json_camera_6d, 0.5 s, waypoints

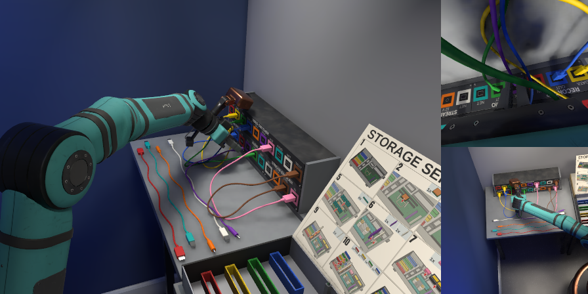R 51 0 1208, 64 50 58, -37 -46 81, 9. Camera 641, 2 -88 -48
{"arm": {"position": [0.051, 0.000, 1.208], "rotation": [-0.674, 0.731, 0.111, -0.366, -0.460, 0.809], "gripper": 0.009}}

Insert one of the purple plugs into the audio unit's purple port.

{"arm": {"position": [0.060, -0.003, 1.212], "rotation": [-0.674, 0.730, 0.111, -0.365, -0.460, 0.810], "gripper": 0.000}}
